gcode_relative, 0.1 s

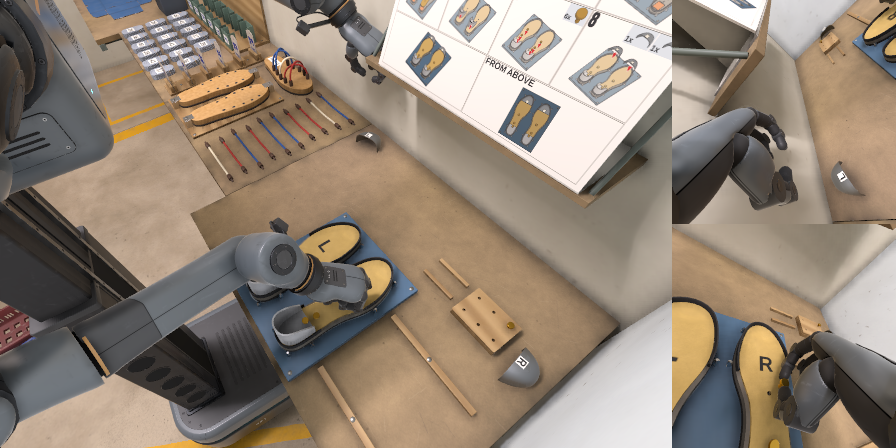R 334 -313 904, 0 0 -100, 89 -45 0, 1, tips 17 33 107, 25 56 109, 6 44 67, -13 41 60. L 653 79 1057, 21 5 -98, -37 93 -3, 12, tips 17 -26 107, 26 -66 109, 6 -44 75, -13 -40 66. Base. Camera 199 -577 1529, 27 54 -79, 86 -51 -6

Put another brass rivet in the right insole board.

T1 G91 G1 X-2.3 Y2.0 Z-1.9 A0.0 B0.0 C0.0 S0.0
T2 G91 G1 X0.0 Y0.0 Z0.0 A0.0 B0.0 C0.0 S12.4
